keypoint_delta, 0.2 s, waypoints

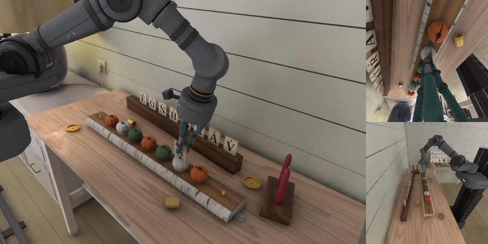R 11 447 632, -20 96 18, 28 23 -93, 15. Base. Camera 570, 1 49 87, 100 -3 0

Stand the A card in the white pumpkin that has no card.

R503469506501499507507503486 B500500500
